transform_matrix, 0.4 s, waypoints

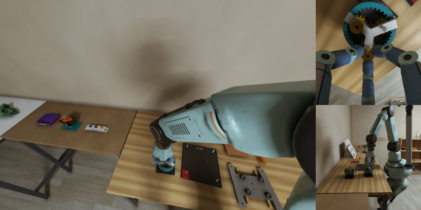R 285 189 108, 0 0 -100, -100 1 0, 15, tips 0 -16 146, 13 7 146, -14 7 146. Base. Camera 59 210 669, 74 0 -68, 0 -100 0
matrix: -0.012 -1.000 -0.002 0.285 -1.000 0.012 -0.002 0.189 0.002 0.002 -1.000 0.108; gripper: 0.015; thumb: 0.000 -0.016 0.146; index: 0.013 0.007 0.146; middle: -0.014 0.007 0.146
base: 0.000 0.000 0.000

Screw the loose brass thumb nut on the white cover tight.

matrix: -0.014 -1.000 -0.001 0.286 -1.000 0.014 -0.001 0.188 0.001 0.001 -1.000 0.106; gripper: 0.000; thumb: 0.000 -0.007 0.142; index: 0.002 0.000 0.140; middle: -0.001 0.001 0.139
